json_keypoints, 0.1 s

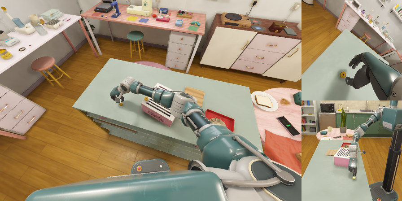R 559 187 73, 0 1 -100, 42 91 0, 35, tips 15 22 124, 24 72 125, 6 72 125, -10 41 66, -21 39 59. Base. Head -5 58. Camera 123 -7 739, 53 -5 -85, -9 -100 0
{"arm": {"points": [559.2, 186.3, 193.5, 547.2, 162.3, 73.4, 570.2, 211.9, 73.6], "thumb": [14.8, 22.2, 124.0], "index": [23.9, 72.0, 125.1], "middle": [6.1, 71.6, 125.4], "ring": [-9.9, 40.6, 65.6], "little": [-21.0, 39.4, 59.4]}, "base": [0.0, 0.0, 0.000], "head": [-0.086, 1.012]}

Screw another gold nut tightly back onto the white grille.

{"arm": {"points": [558.0, 187.8, 170.4, 551.0, 162.7, 50.0, 565.9, 215.7, 50.7], "thumb": [14.2, 21.5, 124.2], "index": [23.9, 72.4, 125.4], "middle": [6.1, 71.7, 125.4], "ring": [-9.9, 40.5, 65.2], "little": [-21.3, 39.5, 58.8]}, "head": [-0.084, 1.009]}
